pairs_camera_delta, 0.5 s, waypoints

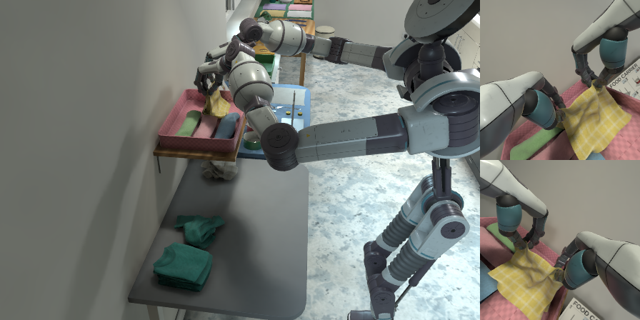R -108 -353 1769, -20 87 45, -97 -11 -21, 0, tips 23 51 151, 31 69 154, 6 68 153. L -128 -281 1669, -15 72 68, 90 39 -21, 0, tips 23 -51 151, 31 -70 154, 6 -67 152. Base. Camera 1892, -1 -83 -56

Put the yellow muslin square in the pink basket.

R: position x=-21 y=+18 z=+16 rotation rx=+0.4 ry=+0.8 rz=-1.3 thumb thumb_x=+2 thumb_y=+25 thumb_z=-11 index index_x=-2 index_y=-19 index_z=-8 middle middle_x=+0 middle_y=-7 middle_z=-4 | L: position x=-21 y=+18 z=+15 rotation rx=-0.4 ry=+0.9 rz=-1.3 thumb thumb_x=+2 thumb_y=-23 thumb_z=-10 index index_x=-2 index_y=+18 index_z=-8 middle middle_x=+1 middle_y=+5 middle_z=-2 | base forward=+0 left=+0 turn_left=+0.0
